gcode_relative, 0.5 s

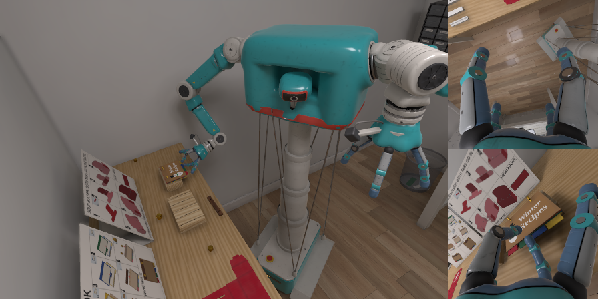R 287 -472 74, 85 -44 -29, -26 14 -96, 11, tips 0 -13 123, 95 0 110, 0 12 123, -94 0 110. L 410 336 472, 0 0 -100, 0 -100 0, 126, tips 0 73 123, 73 0 123, 0 -73 123, -73 0 123. Base. Camera 901 337 851, -61 -53 -59, -59 80 -11

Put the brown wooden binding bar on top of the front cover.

T1 G91 G1 X7.7 Y16.7 Z21.1 A3.8 B8.2 C0.2 S26.7
T1 M100 (thumb) 0.0 -2.6 0.1
T1 M100 (middle) 0.0 2.6 0.1
